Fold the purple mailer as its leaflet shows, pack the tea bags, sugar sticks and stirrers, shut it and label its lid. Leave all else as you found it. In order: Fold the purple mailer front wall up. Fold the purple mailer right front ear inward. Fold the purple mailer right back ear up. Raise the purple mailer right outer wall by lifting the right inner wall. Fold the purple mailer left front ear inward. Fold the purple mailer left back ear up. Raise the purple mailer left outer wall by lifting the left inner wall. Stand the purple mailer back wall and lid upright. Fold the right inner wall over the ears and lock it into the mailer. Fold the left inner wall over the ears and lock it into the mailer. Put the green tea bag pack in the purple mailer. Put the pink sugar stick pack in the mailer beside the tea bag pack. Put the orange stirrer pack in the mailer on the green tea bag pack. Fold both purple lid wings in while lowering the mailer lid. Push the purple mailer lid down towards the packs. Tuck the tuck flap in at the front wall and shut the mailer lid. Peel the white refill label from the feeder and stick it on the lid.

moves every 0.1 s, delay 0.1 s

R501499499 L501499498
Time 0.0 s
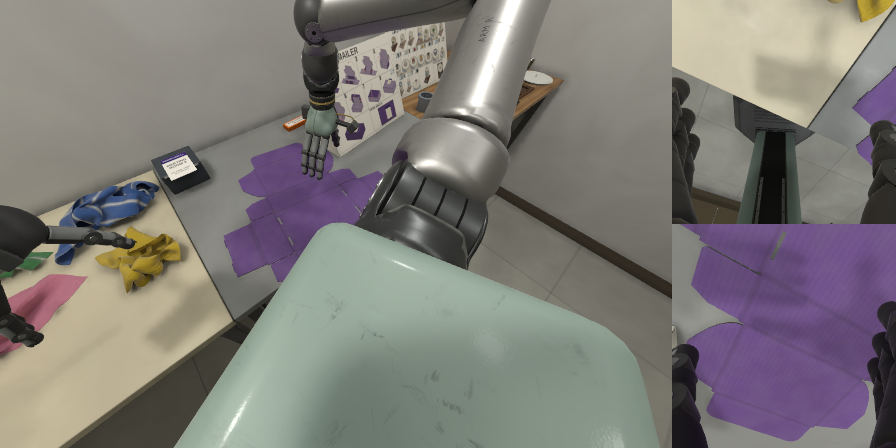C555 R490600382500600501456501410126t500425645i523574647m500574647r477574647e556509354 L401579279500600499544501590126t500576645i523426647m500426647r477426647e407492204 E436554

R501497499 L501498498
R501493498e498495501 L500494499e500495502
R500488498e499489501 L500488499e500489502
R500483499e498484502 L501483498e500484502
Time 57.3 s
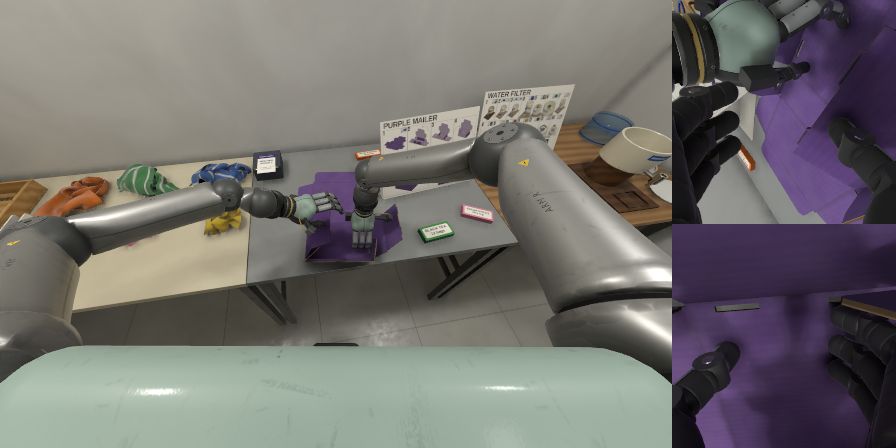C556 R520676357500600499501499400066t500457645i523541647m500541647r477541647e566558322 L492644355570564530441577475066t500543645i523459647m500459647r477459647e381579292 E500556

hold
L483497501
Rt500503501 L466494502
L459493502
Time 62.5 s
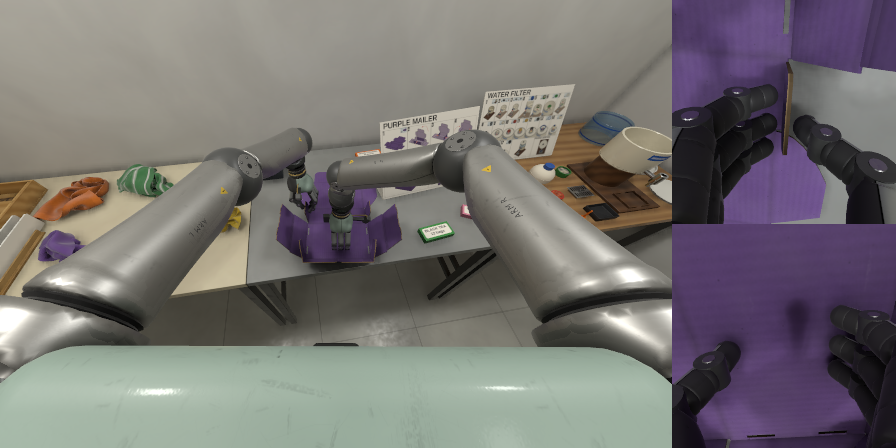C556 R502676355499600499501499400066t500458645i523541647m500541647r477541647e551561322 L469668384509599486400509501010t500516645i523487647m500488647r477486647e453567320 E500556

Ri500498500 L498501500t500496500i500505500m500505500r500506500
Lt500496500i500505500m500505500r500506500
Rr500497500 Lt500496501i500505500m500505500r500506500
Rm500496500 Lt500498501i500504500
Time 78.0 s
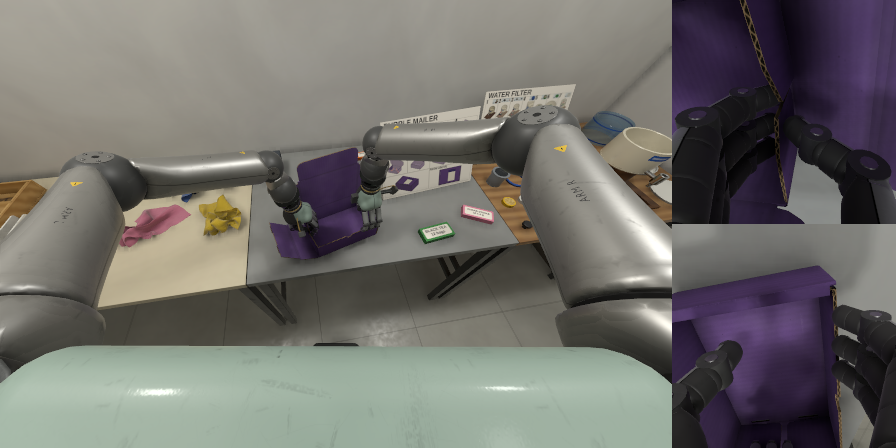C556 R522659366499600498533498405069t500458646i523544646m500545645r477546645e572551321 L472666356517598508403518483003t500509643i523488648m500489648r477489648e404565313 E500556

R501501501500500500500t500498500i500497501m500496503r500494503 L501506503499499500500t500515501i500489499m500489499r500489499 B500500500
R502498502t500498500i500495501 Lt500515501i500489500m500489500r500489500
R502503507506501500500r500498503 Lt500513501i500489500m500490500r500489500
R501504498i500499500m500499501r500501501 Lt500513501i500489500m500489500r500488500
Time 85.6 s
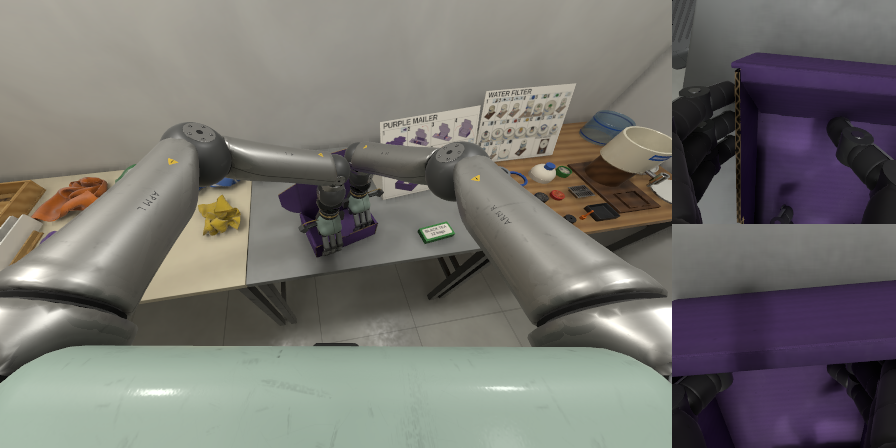C556 R517676374500600498541498409059t500460645i523539647m500537648r477541648e549565319 L488670345489599492458503591065t500542646i523459647m500459647r477459647e442558321 E500556

Rt500498500i500503499
Rm500503500r500500499 L498500499
Rt500497500r500500499 Lt500500499
R500503499 L497503499500500498500
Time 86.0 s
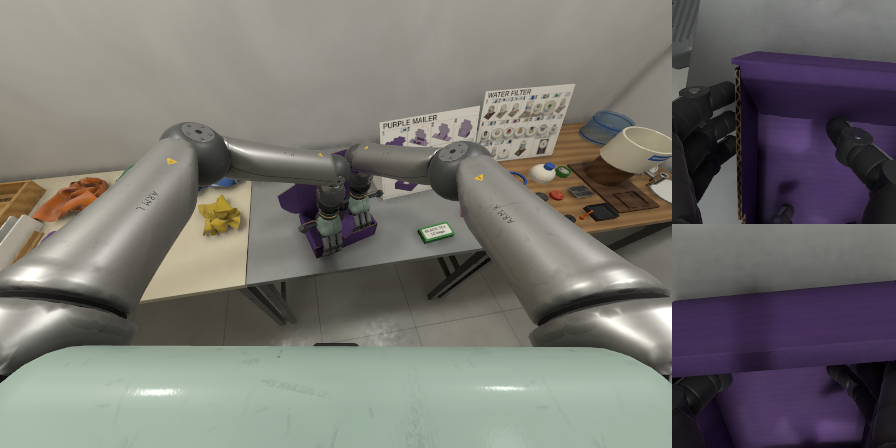C556 R516676374500600499542499409064t500459645i523541646m500540647r477541647e551565320 L488670345489599492458503591064t500541646i523459647m500459647r477459647e441558321 E500556

R501507499t500497500 L494508497500500494500t500501499
R501510498 L491511495499499492500
R501513498 L489511496496499493500t500501500
R501514498t500496500 L489509496495499498500
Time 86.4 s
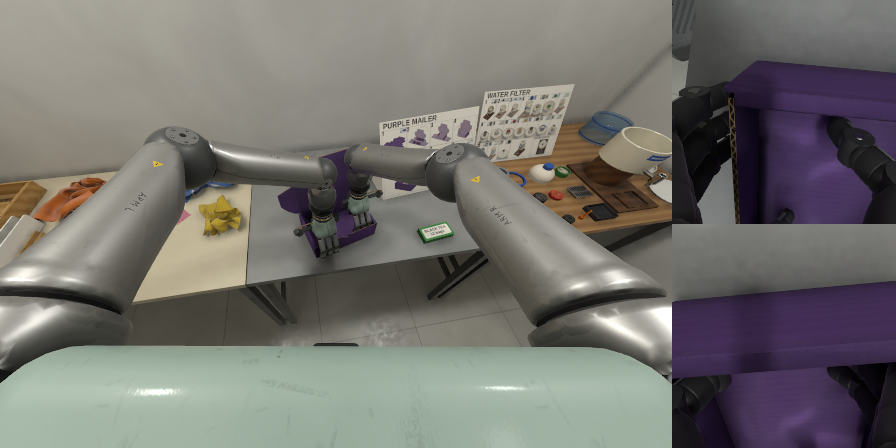C556 R516677375500600499542499409064t500459644i523542646m500541646r477541646e550566321 L486673345497600491458507590065t500542645i523459647m500459647r477459647e434560322 E500556

Rt500496501i500499501 L488504497496499504500
Rt500495501 L484503494496500507500t500501500
Rr500499501 L480501492498499506500
Ri500498501 L479500492500498505500t500501500
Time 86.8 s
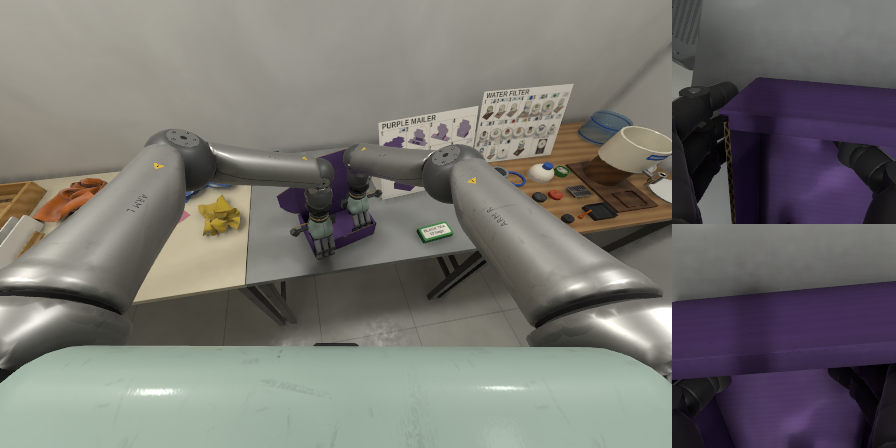C556 R515677375499600499542499409065t500459644i523542646m500541646r477541646e547566320 L482674343494599487459510591066t500543645i523459647m500459647r477459647e433561322 E500556

Rt500494501 L482499494
Rm500499501 L487500496
L490504498497497501500
Rt500495501 L492506499496496500500
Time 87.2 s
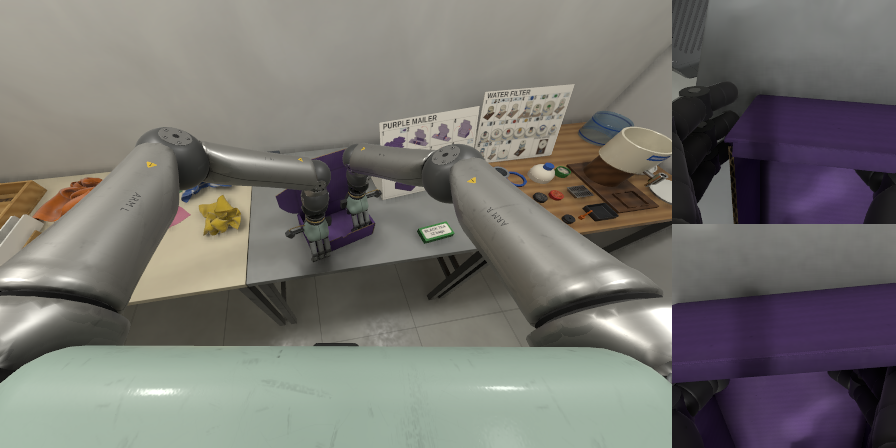C556 R515676375499600499541499409066t500457644i523541646m500541646r477541646e548566320 L479674342493599487460509591066t500543645i523459647m500459647r477459647e431560321 E500556

Ri500499501r500500501 L493506498t500500501
Rt500496501 L493506497498497501500
Ri500499501m500501501 Lt500501501
Rt500497502i500499502
Ri500500502m500501502 Lt500501501
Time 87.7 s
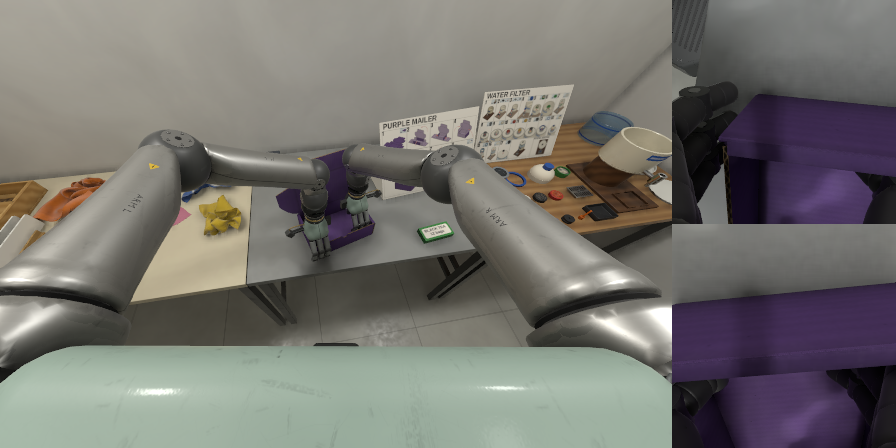C556 R515677375500600499541499409066t500456645i523540646m500540646r477540646e548567321 L479674343494599485459511590065t500542645i523459647m500459647r477459647e432561322 E500556

Rt500498501r500501501
R506515498m500502501 L496502498500498501500
Ri500500501r500502501 L504496500506498499500
L508488500514498500500
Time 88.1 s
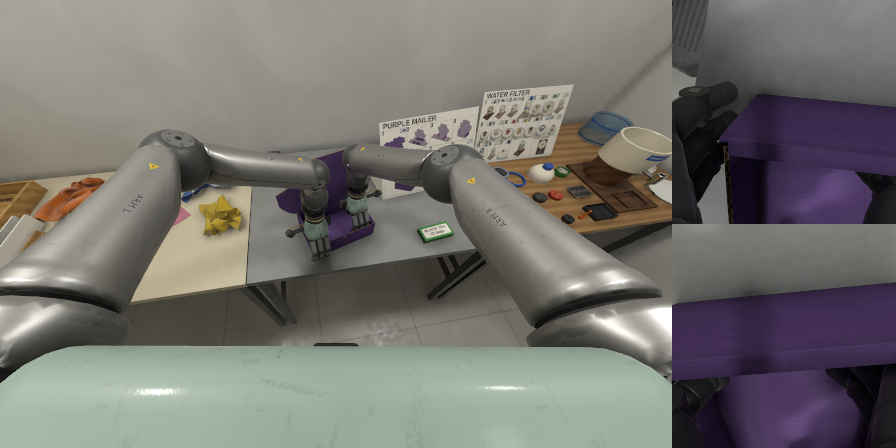C556 R515676375500600499541499409066t500456646i523540647m500540647r477540647e548566321 L479674343493599486459510590066t500543645i523459647m500459647r477459647e432561322 E500556

L507479498520499503500
L505478495523500506500
Rt500498500 L502481494525500508500e514483503
Rr500502500 L499487494522500507500
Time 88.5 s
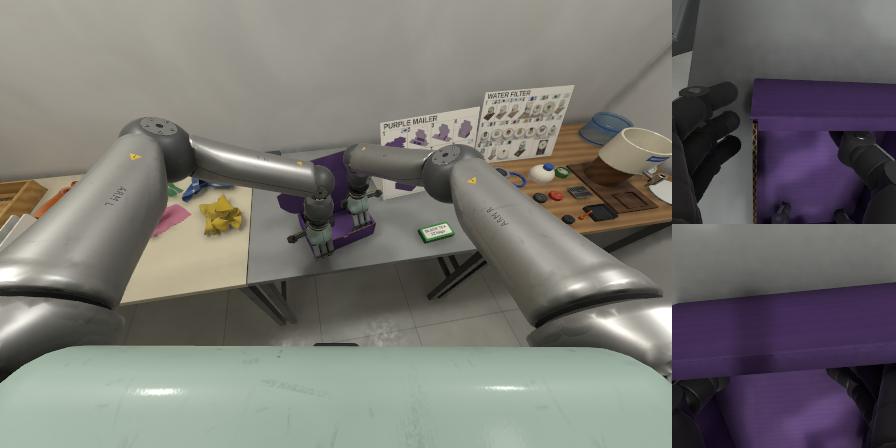C556 R516676375500600499541499409066t500457645i523541647m500540647r477540647e549566321 L482667342490599514459483589066t500543646i523459647m500459647r477459647e429555322 E500556

Rm500502500 L495492493516500505500
Rt500499500i500501500m500503500r500503500 L492499494509500503500
L492507497501500500500
L495512500495500498500
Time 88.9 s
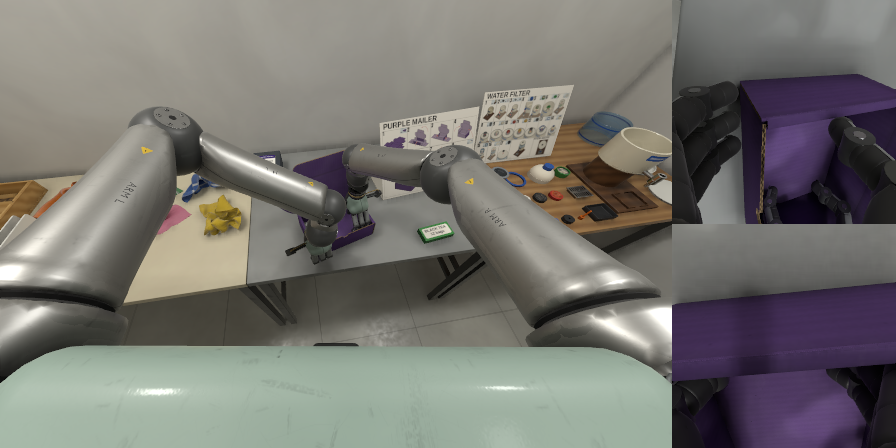C556 R515677375500600499541499409066t500456645i523541647m500540647r477540647e548567321 L479663340483591538461458582066t500543646i523459647m500459647r477459647e435552323 E500556

Rt500499501 L498512501492500497500t500499499
L499514501492500498500
Rt500500501
Rm500504501r500504501 Lt500495501
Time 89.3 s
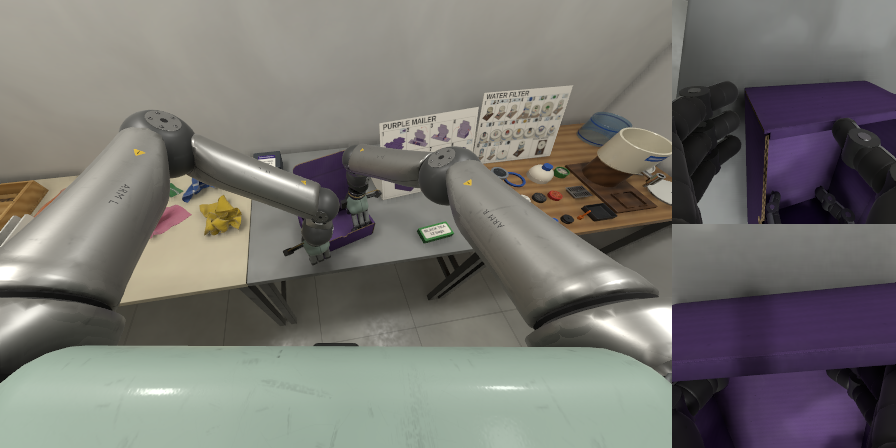C556 R515677376500600499541499409066t500456645i523540646m500540646r477540646e547567321 L478665340485593534460463584069t500546644i523459647m500459647r477459647e431553323 E500556

Lt500494502
Rt500501500i500502501 L497512502494500498500t500493502
hold
Lt500492502
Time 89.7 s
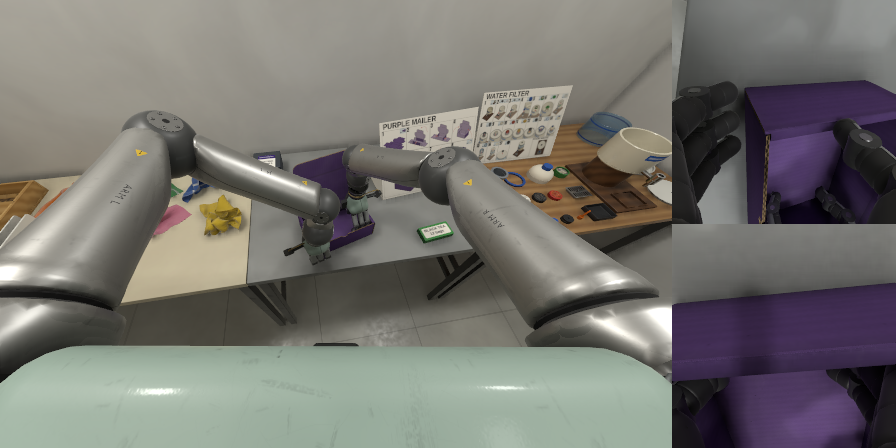C556 R515677376500600499541499409066t500456645i523540646m500540646r477540646e547567321 L478665340485593534460463584069t500546644i523459647m500459647r477459647e431554323 E500556

R505512498m500505501r500505501 L496506499t500494503i500498500m500498500r500498500
R503508497t500502501 L494491493493499498500
R500500496i500502501 L488476486493498498500t500494502
R497488494 L478464479494497497500t500496501
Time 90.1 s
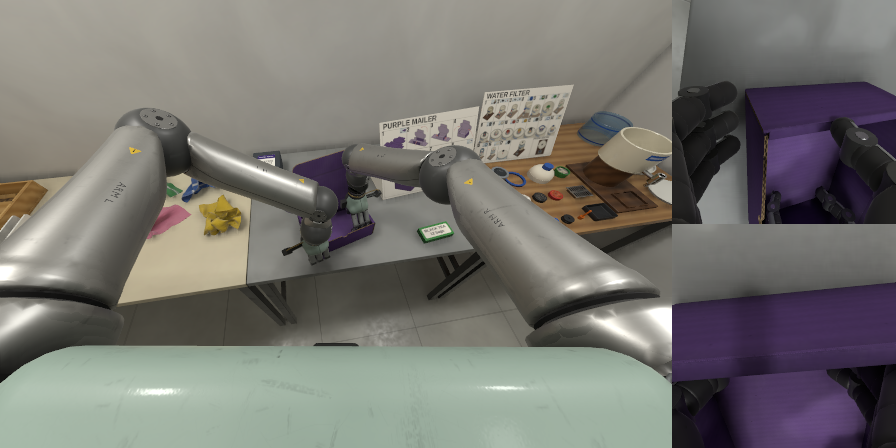C556 R515676375500600499541499409066t500457645i523541647m500541647r477541647e548566320 L477663338485594531460465585068t500544646i523458647m500458647r477458647e429552322 E500556

R495474492m500502500 L466465476494496497500t500502499e454474489
R495461494t500503500i500499500m500499500r500499500 L454472478495496497500t500504499e444478482
R499456494m500499500r500499500 L444481485495496498500e438484475
R505455494t500497500i500503500m500502500r500502500 L440489497495496498500t500503499e436491468
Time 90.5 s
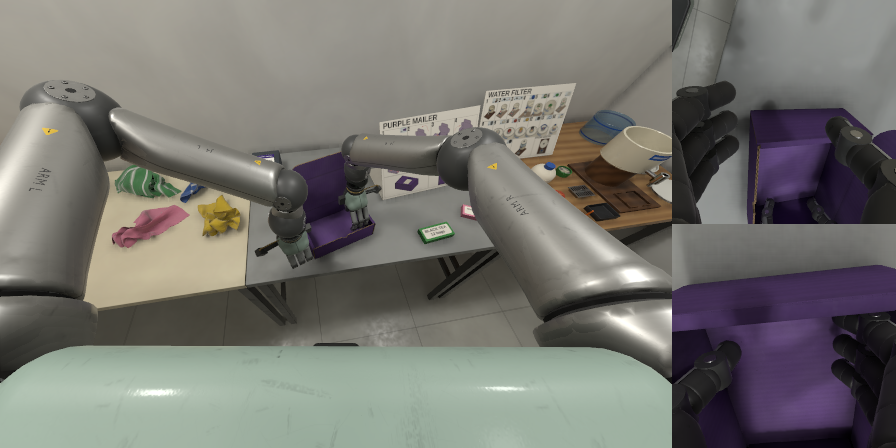C556 R513666372500600499542499409068t500458646i523543647m500544647r477545647e554558321 L462648328488596524454474585067t500542646i523457647m500457647r477457647e409540316 E500556

R516457494500501500500t500490499i500508499m500506499r500506499 L440493507496496498500e438495462
R531463492499502500500t500487499i500510499m500508499r500508499 L439496511496496498500e443498458
R546473492499503500500 L440496514496496498500e453501459
R556485493500503500500 L442496515496496498500e462501462
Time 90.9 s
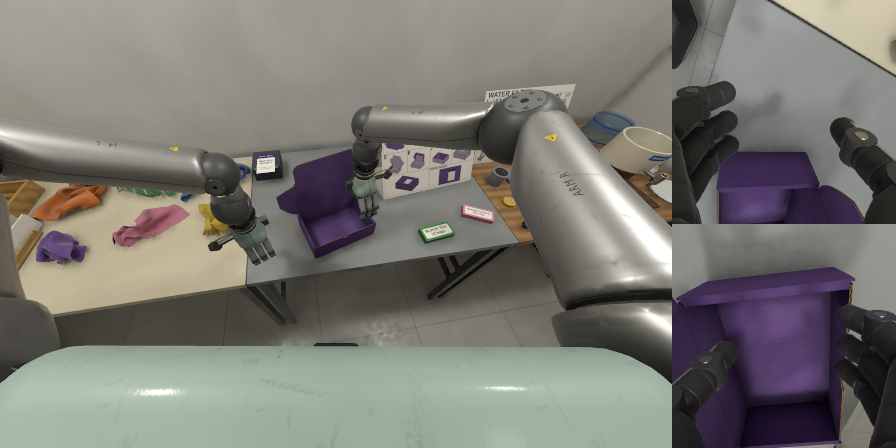C556 R521648370500600499540499409078t500453645i523548647m500548647r477548647e568545321 L436645329490598516448481583069t500545645i523457647m500457647r477457647e382538299 E500556

R562495493500502500500 L441498515496497498500e471501466
R563502494500502500500 L441498516497497498500
R565507494500502500500 L439498517497496498500
R563510494500502500500 L438497517497496498500e486509480
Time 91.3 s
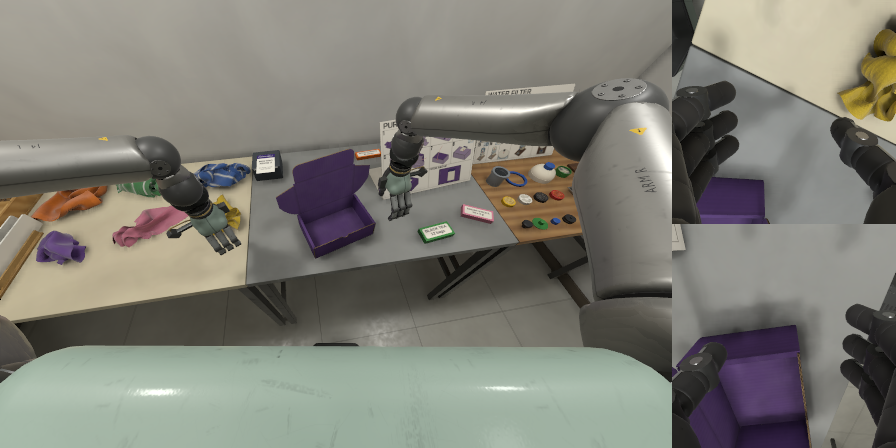C556 R546644368500600500537500407087t500447645i523552646m500552646r477552646e588541316 L409644336494599510443488581070t500545645i523457647m500457647r477457647e368538283 E500556

R562513492500502500500 L438497516497496498500
R561515491500502500500 L439498515497496498500
R559516491501503500500e526506483 L444497515497497498500
R558516491e523504484 L449497514497497498500
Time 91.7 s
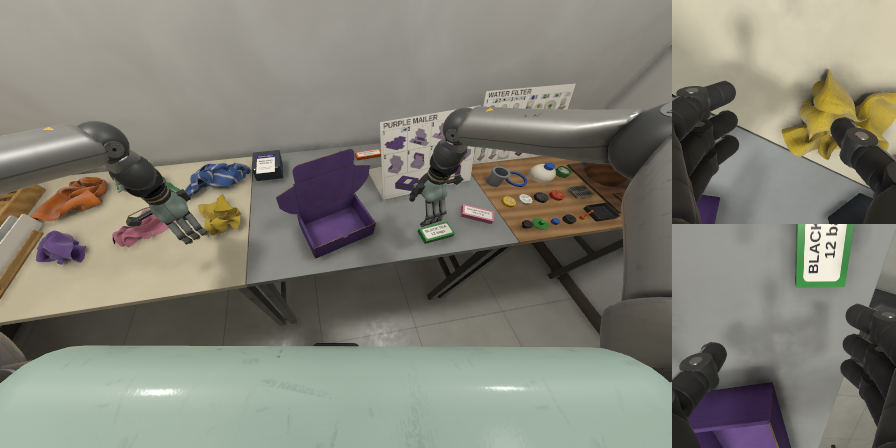C556 R573649365500600500534500406087t500447645i523552646m500552646r477552646e605543307 L382643344497600504438495578070t500545645i523457647m500457647r477457647e363541276 E500556

R548514492501502500500 L462498511498498499500
R536510494 L476499506499498500500
R520505496 L489499502500499500500
R508501498500500499500
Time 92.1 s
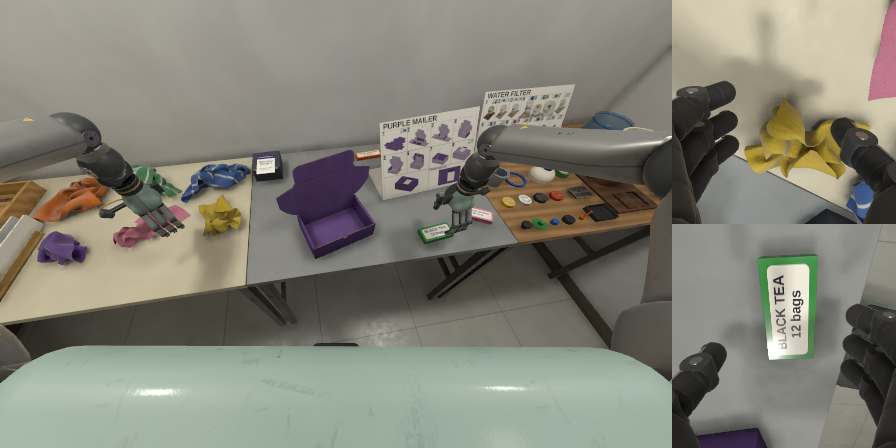C556 R593656362500600501531501405087t500447645i523552646m500552646r477552646e614545300 L365643348500600500435500576070t500545645i523457647m500457647r477457647e365542279 E500556

hold
hold
hold
hold
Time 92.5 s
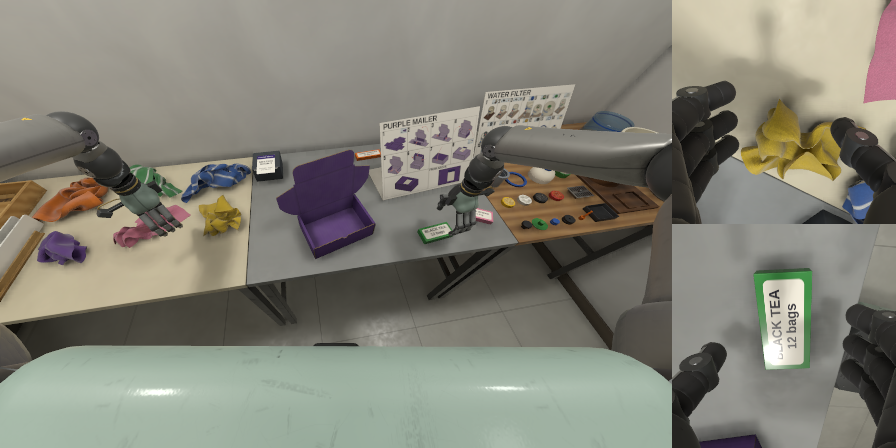C556 R596657362500600501531501405087t500447645i523552646m500552646r477552646e615546300 L364643349500600500435500576070t500545645i523457647m500457647r477457647e365542280 E500556

hold
R501500498 L502498498
L502498497
R501499498
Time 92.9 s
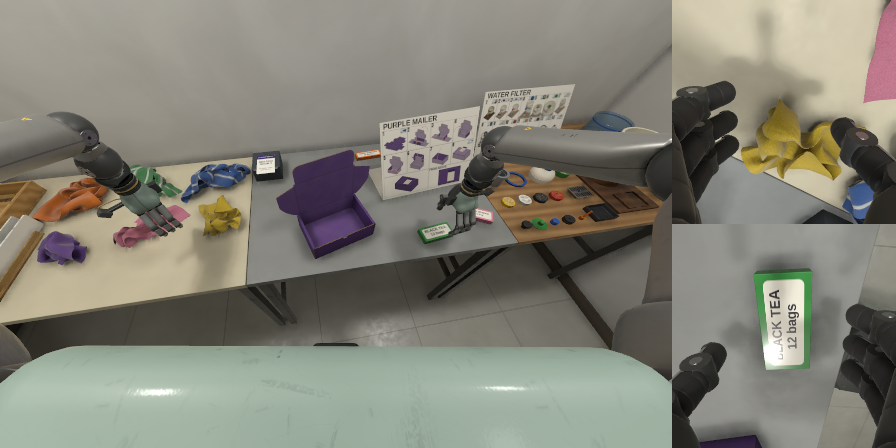C556 R596657362500600501531501405087t500447645i523552646m500552646r477552646e615546300 L364643348500600500435500576070t500545645i523457647m500457647r477457647e365542280 E500556

hold
hold
R500503499t500502500i500499500m500499500r500499500
R497518497500502500500t500506500i500496500m500495500r500495500
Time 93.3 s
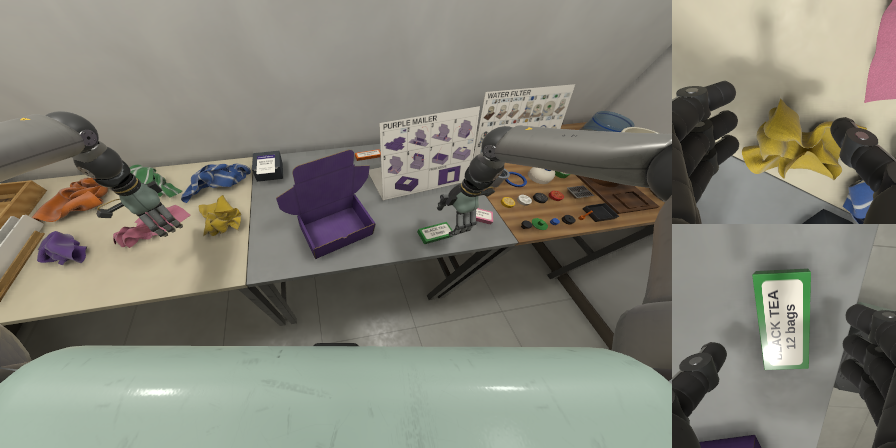C556 R596657361500600501531501405087t500447645i523552646m500552646r477552646e615546300 L364643348500600500435500576070t500545645i523457647m500457647r477457647e365542279 E500556

R494533496t500507500i500494500m500494500r500494500
R495535497500502500500t500504500m500494500r500494500
R497530498i500494500m500495500r500495500
R499524499
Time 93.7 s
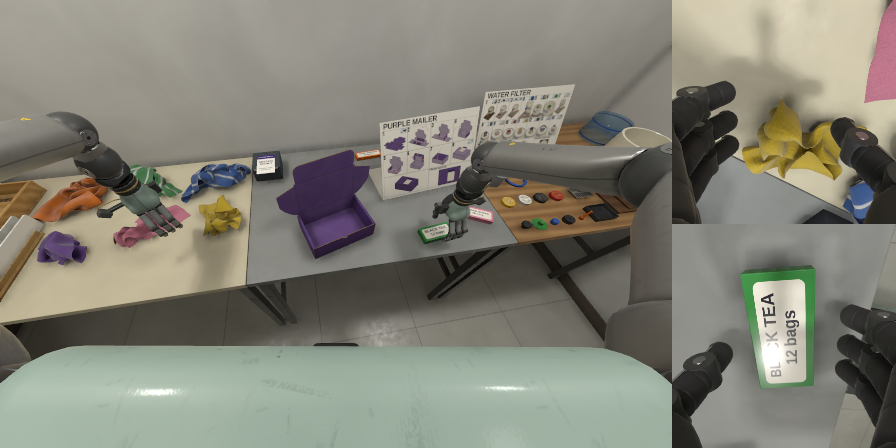C556 R594668361501600500528500404077t500452645i523547646m500547646r477547646e612553302 L364643348500600500435500576070t500545645i523457647m500457647r477457647e365542279 E500556

R500518499t500501500i500495500m500496500r500496500
R500510499t500503500i500495500m500495500r500495500
R500504498i500495500m500495500r500495500
Rt500504500i500495500m500495500r500495500
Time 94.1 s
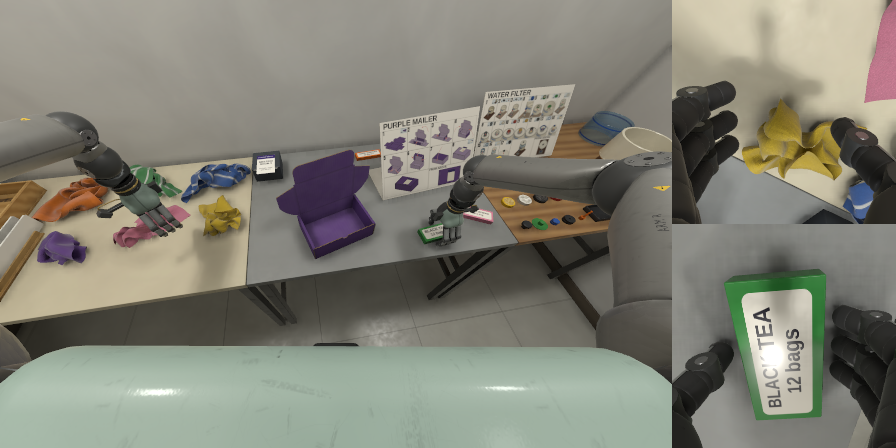C556 R594677360501600500528500404072t500453645i523542646m500542646r477542646e609558304 L364643348500600500435500576070t500545645i523457647m500457647r477457647e365542279 E500556

Rt500505500i500495500m500495500r500495500
Rt500505500i500495500m500495500r500495500
Rt500505500i500495500m500495500r500495500
Rt500505500i500495500m500495500r500495500
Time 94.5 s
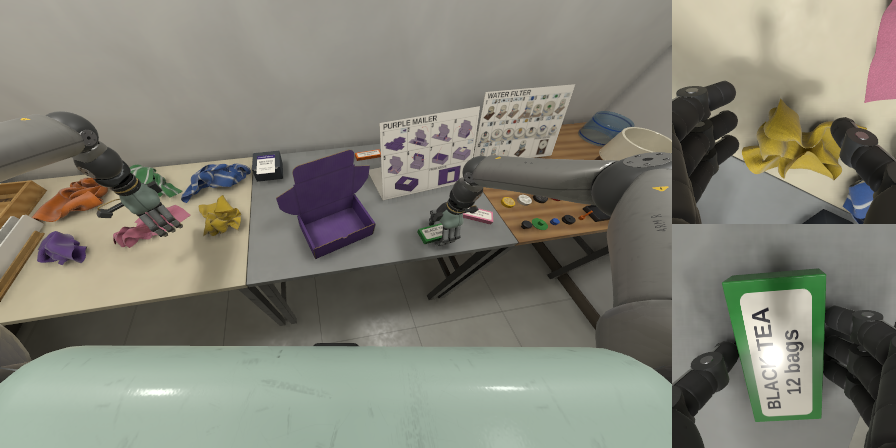C556 R594677360501600500528500404062t500457645i523536646m500537646r477537646e609558304 L364643348500600500435500576070t500545645i523457647m500457647r477457647e365542279 E500556

Rt500505500i500495500m500495500r500495500
Rt500500501i500495500m500495500r500495500
Rt500501500i500499500m500500501r500500501
Rt500506500m500499500r500499500
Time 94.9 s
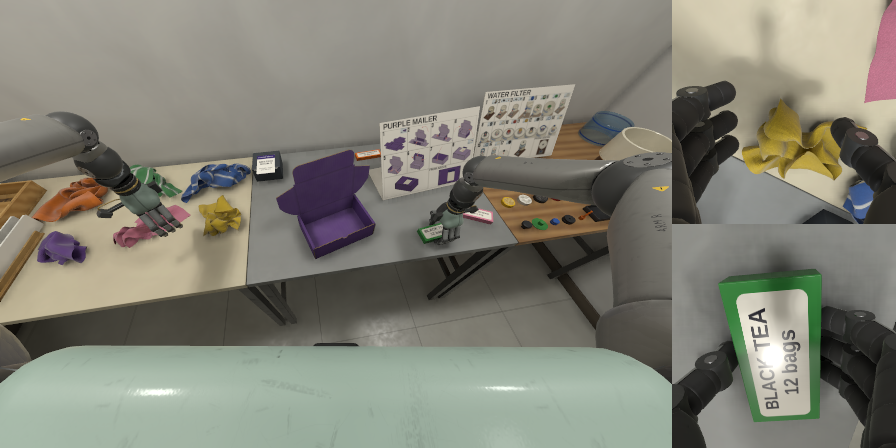C556 R594677360501600500528500404055t500459645i523532647m500532647r477532646e609558304 L364643348500600500435500576070t500545645i523457647m500457647r477457647e365542279 E500556

Rt500510499i500499500m500498500r500499500
R501497499t500511498i500497499m500496499r500497499
R501480499500503500500i500495499m500495499r500495499
R500460499501507500500i500494499m500494499r500494499
R497449498501512500500t500509499
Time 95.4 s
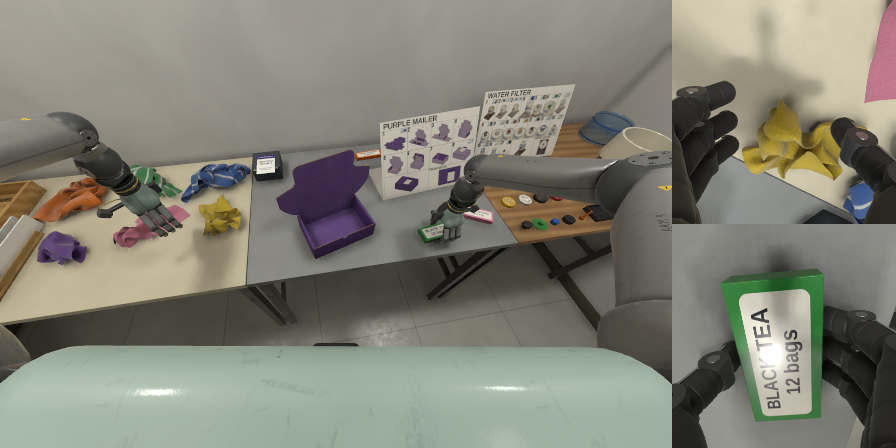C556 R594674360501600500526500404053t500462645i523533647m500533647r477533647e611556303 L364643348500600500435500576070t500545645i523457647m500457647r477457647e365542279 E500556

R492447498500516501500e507473494
R481451500499520501500
R469459501499522500500
R456472503500522500500
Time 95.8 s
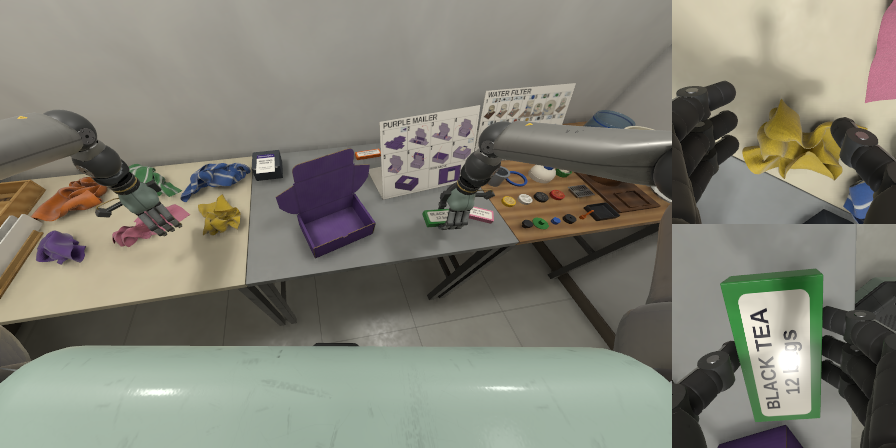C556 R589651361500600501503501400053t500461645i523532646m500532647r477533647e615544300 L364642348500600500435500576070t500545645i523457647m500457647r477457647e364541279 E500556

R448485503500522500500
R443495502499522500500
R442500503500522500500
R442503503500522501500e463507523
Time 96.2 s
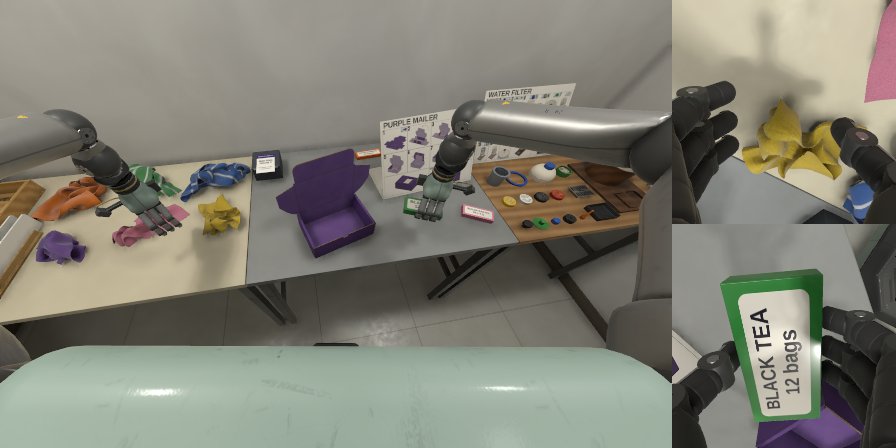C556 R567643362501600501470501405053t500461645i523532646m500532647r477532647e607542306 L364642348500600500435500576070t500545645i523457647m500457647r477457647e365541279 E500556

R441504502500522501500e458507522
R442504502500522500500e455502522
R443504503501521500500e454503519
R441503504501522501500e452508516
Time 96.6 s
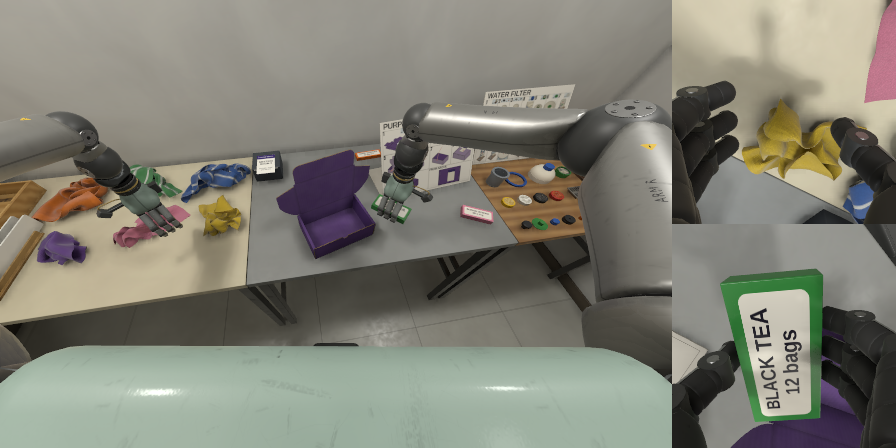C556 R542646364501600500441500419053t500461645i523532646m500532647r477532647e590546315 L364643348500600500435500576070t500545645i523457647m500457647r477457647e365542279 E500556

R442504502500522501500e448505513
R445502503501521500500e446503510
R452502503501518500500e451507507
R464502501501514501500
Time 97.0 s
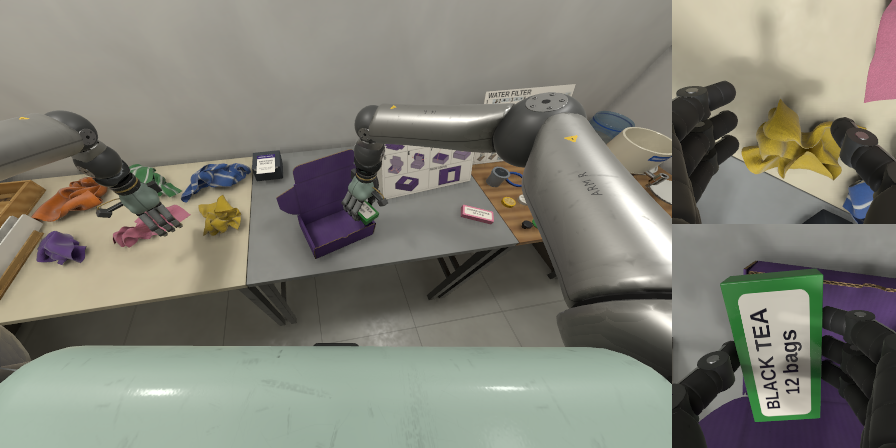C556 R516647365501600501418501443053t500461645i523532646m500532647r477532647e568547321 L364643348500600500435500576070t500545645i523457647m500457647r477457647e365542279 E500556

R478501500501509501500
R491499500500504501500
R498499499
hold
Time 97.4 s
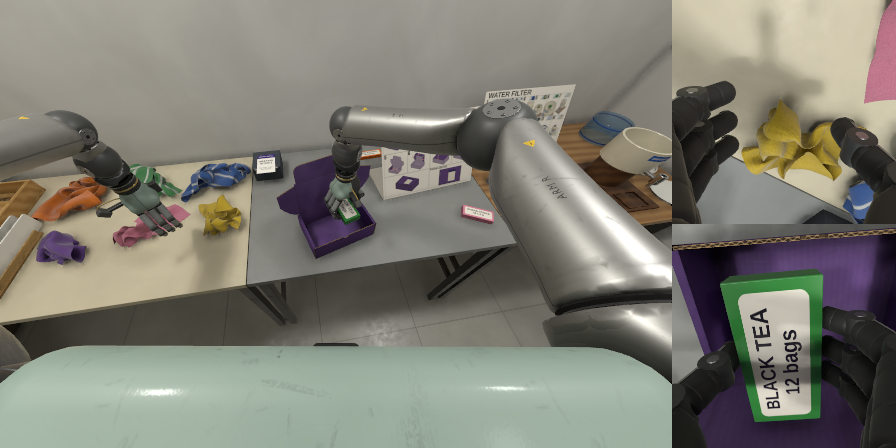C556 R505648366500600501410500456053t500461645i523532646m500532647r477532647e558549322 L365643348500600500435500576070t500545645i523457647m500457647r477457647e366541279 E500556

R502499499501500500500
hold
hold
R501499498
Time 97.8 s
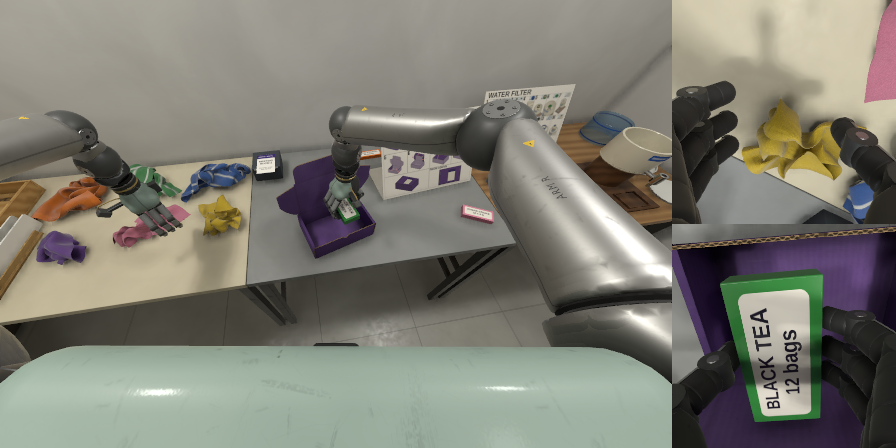C556 R505648366500600501410500456053t500461645i523532646m500532647r477532647e558549322 L364643348500600500435500576070t500545645i523457647m500457647r477457647e365541279 E500556

hold
R501508499
R502523499
R502535499
R501537499500500500500
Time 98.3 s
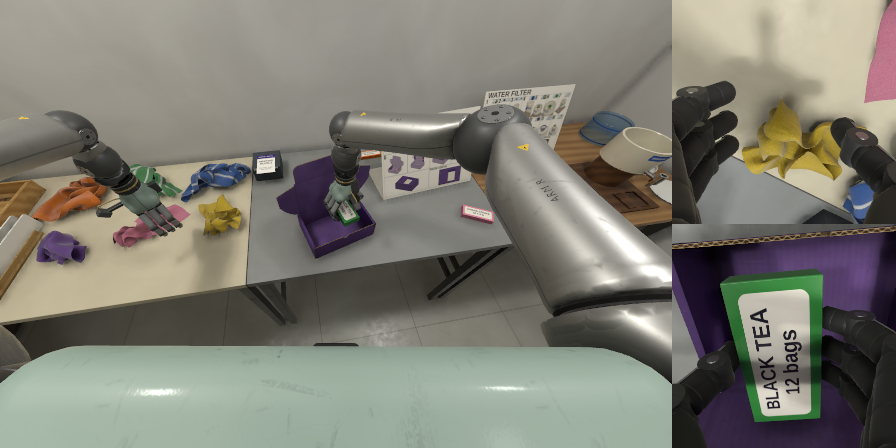C556 R505653366500600501410501456053t500461645i523532646m500532647r477532647e557552322 L364643348500600500435500576070t500545645i523457647m500457647r477457647e365541279 E500556

R501535499
R501533499
R501528499
R501519498
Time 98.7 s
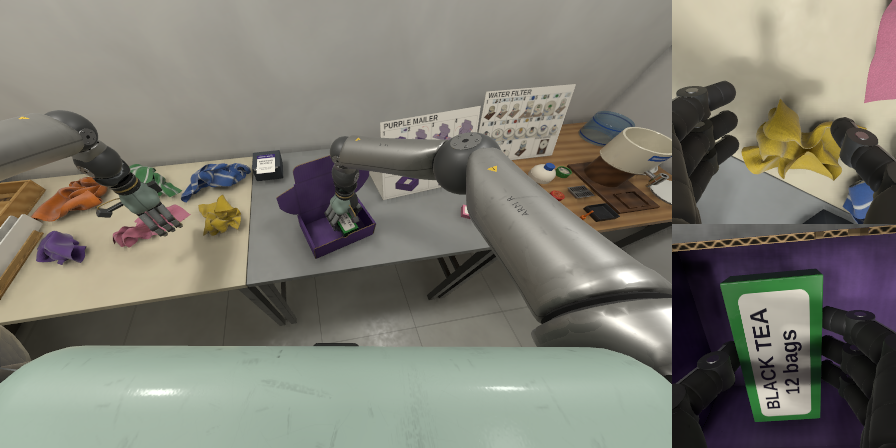C556 R505669367500600500410500456053t500461645i523532646m500532647r477532647e552563320 L364643348500600500435500576070t500545645i523457647m500457647r477457647e365541279 E500556

R501511499t500505500i500497500m500497500r500497500
R501505499t500501500i500499500m500499500r500499500
Rt500499500i500501500m500501500r500501500
Rm500501500r500501500
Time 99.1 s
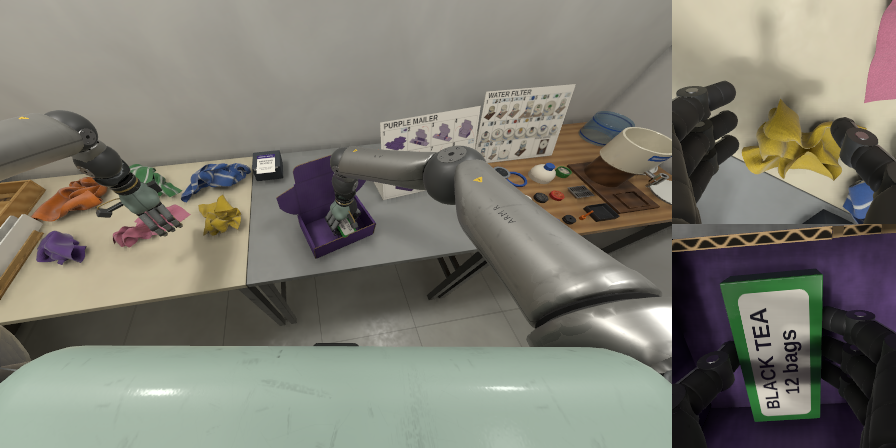C556 R505675367500600501410501456054t500461645i523532647m500533647r477533647e550567319 L364643348500600500435500576070t500545645i523457647m500457647r477457647e365541279 E500556

Rt500499500i500502500m500502500r500502500
Rt500499500
Rt500495500i500505500m500505500r500505500
Ri500507500m500507500r500507500
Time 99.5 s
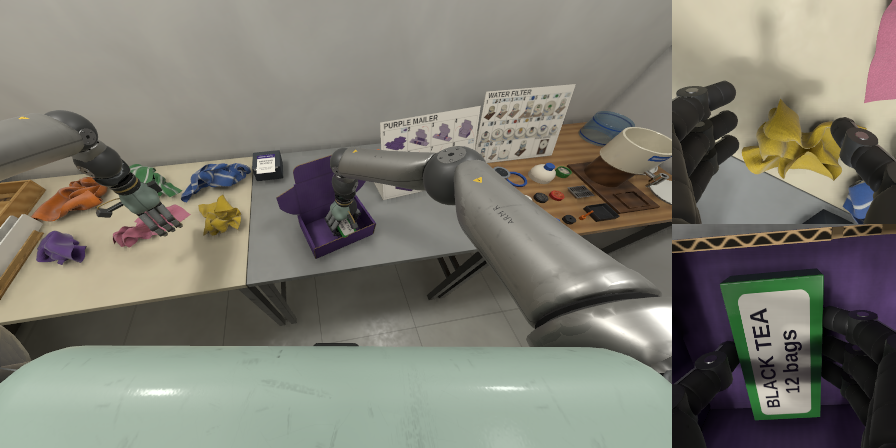C556 R505676367500600501410501456057t500459645i523534647m500534647r477534647e550567319 L364643348500600500435500576070t500545645i523457647m500457647r477457647e365541279 E500556

Rt500497500r500506500
Rt500499500
Rt500501500
R502499498t500502500
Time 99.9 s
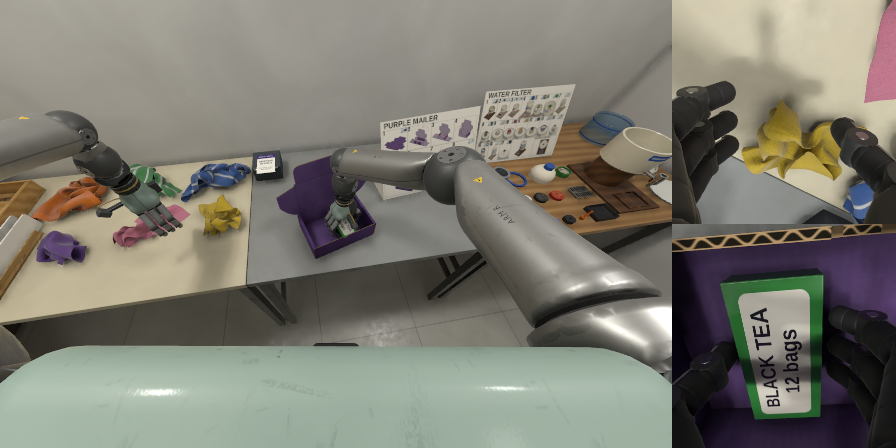C556 R505675367500600501410501456067t500456645i523540647m500541647r477541647e550567319 L364643348500600500435500576070t500545645i523457647m500457647r477457647e365541279 E500556

hold
hold
hold
R501483498
R501467498
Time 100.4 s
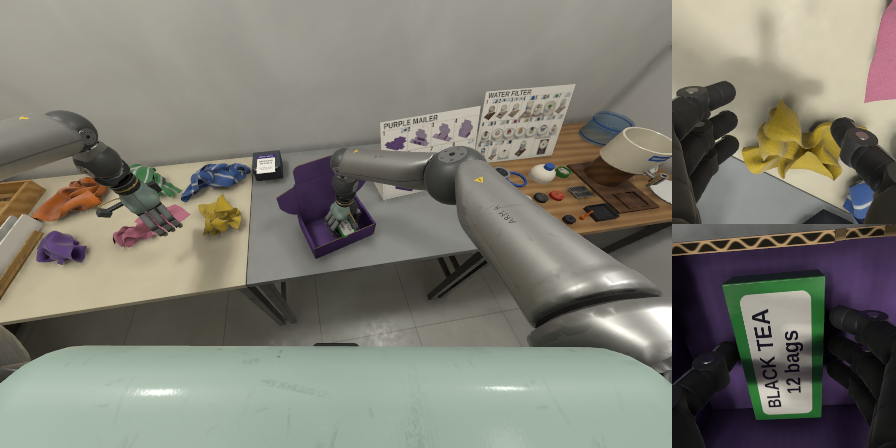C556 R505675367500600501410501456066t500457645i523541647m500541647r477541647e550567319 L364643348500600500435500576070t500545645i523457647m500457647r477457647e365541279 E500556

R502460498
R504462496t500498500i500502500m500502500r500502500e509476504
R508461494t500495500i500506500m500505500r500505500e513475504
R513463492t500492500i500508500m500508500r500508500e519476501
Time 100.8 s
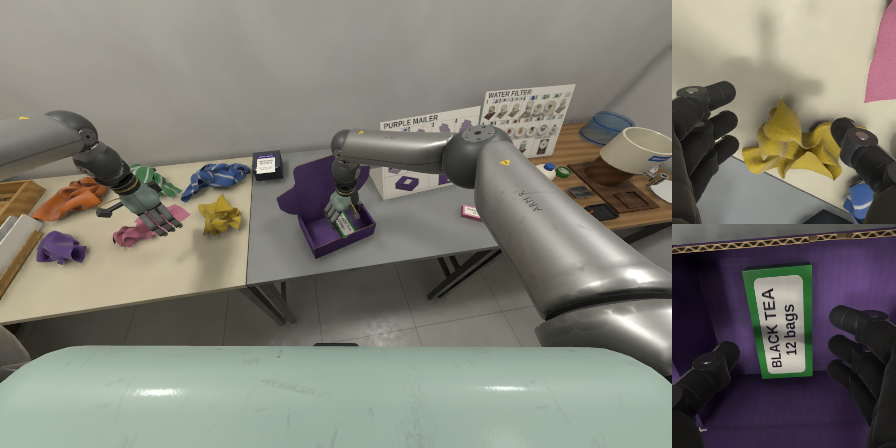C556 R505660366500600501410501456066t500457645i523541647m500541647r477541647e556557321 L364643348500600500435500576070t500545645i523457647m500457647r477457647e365541279 E500556

R521467490e525476501
R525474488e526476498
R523482489e519480497
R515491492e512492498
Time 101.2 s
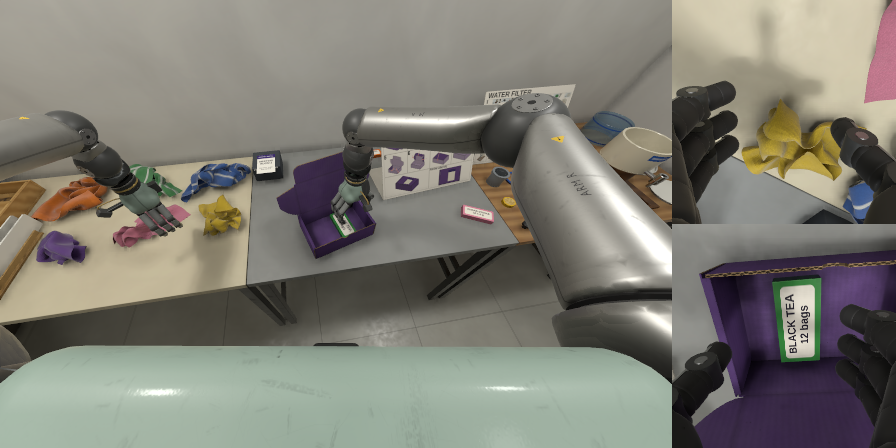C556 R513646362500600502410501456080t500450645i523548647m500548647r477548647e568546321 L364643348500600500435500576070t500545645i523457647m500457647r477457647e365541279 E500556

R508496496
hold
hold
hold
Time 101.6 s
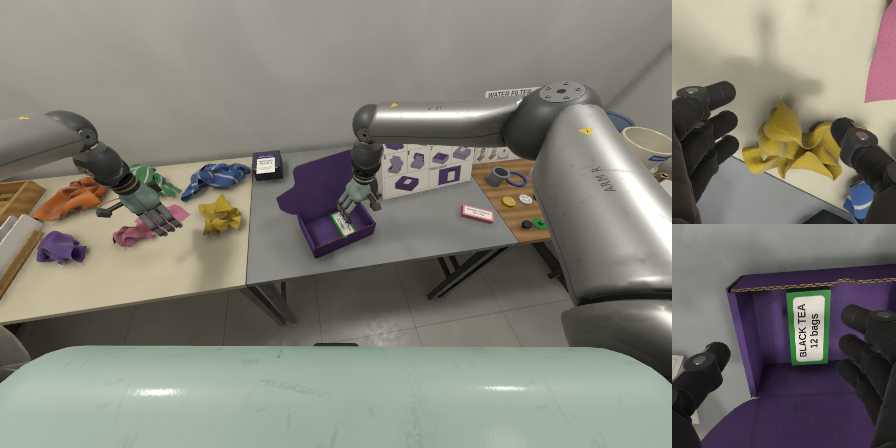C556 R517644361500600501410501456081t500450645i523549647m500549647r477549647e572543320 L364643348500600500435500576070t500545645i523457647m500457647r477457647e365541279 E500556

hold
B504498497
B511493490
B519488482
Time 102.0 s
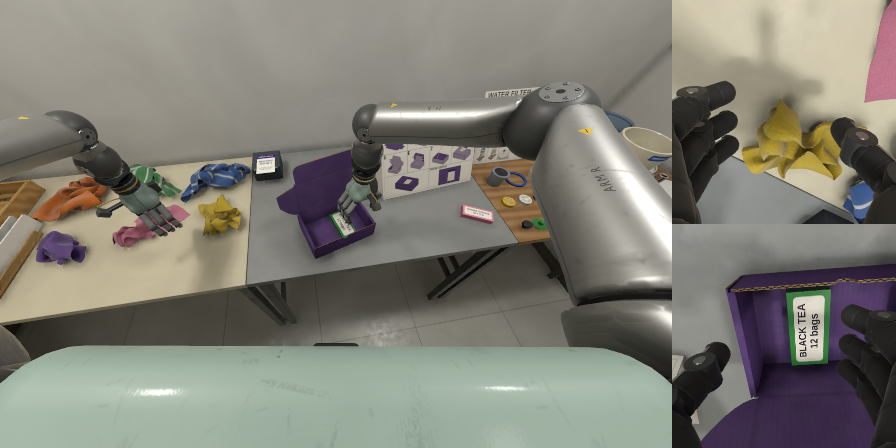C556 R517643361500600501410501456082t500450645i523549647m500549647r477549647e573543321 L364643348500600500435500576070t500545645i523457647m500457647r477457647e366541280 E500556

B525484475
R504501502 B532480468
B538476463
B542474459
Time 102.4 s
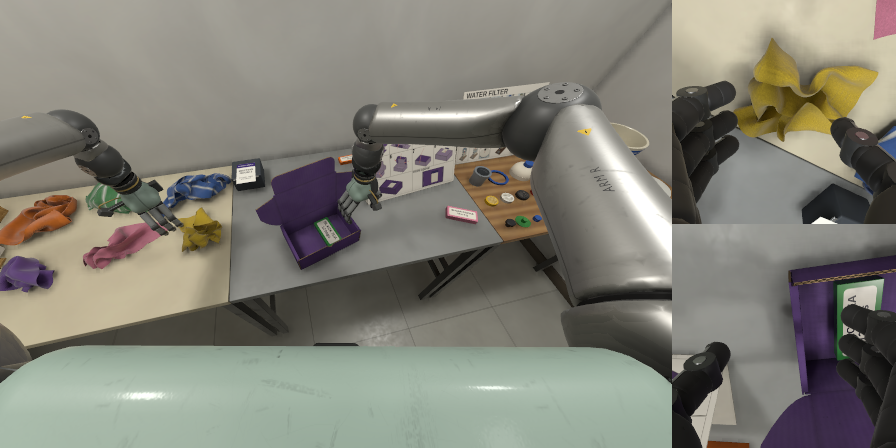C556 R518644361500600501410501456082t500450645i523549647m500549647r477549647e573544321 L365643349500600500435500576070t500545645i523457647m500457647r477457647e366541280 E500556

B546471455
L501498498 B548468452
B549467450
B549468450
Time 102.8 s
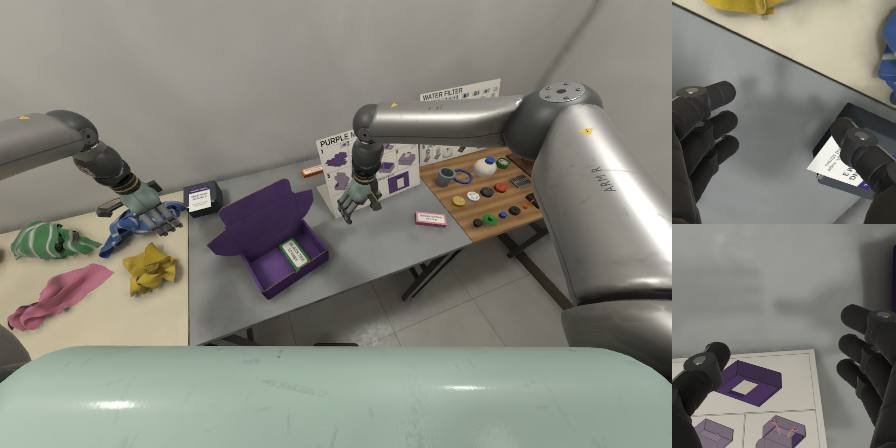C556 R518643361500600501410501456082t500450645i523549647m500549647r477549647e573543321 L365643348501600500435500576070t500545645i523457647m500457647r477457647e366541280 E500556

B550468450
B548469452
B543472457
B540474460
